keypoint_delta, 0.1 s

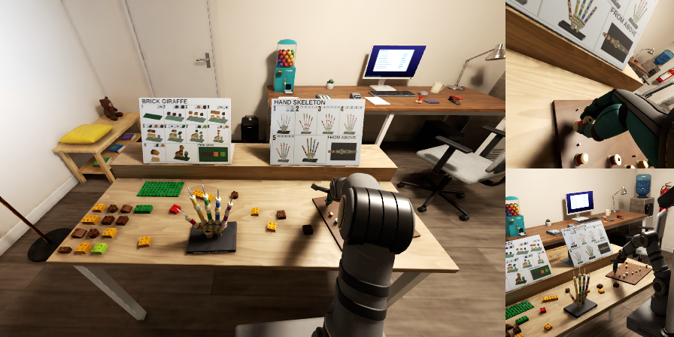R 309 600 542, -11 99 9, 61 -1 79, 6, tips 13 29 105, 20 48 105, 6 48 105. Base. Camera 1415, 0 62 79, 100 0 0

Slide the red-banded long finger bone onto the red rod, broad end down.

R461468484513501502504500493t500504499i500498500m499497498 B500500500
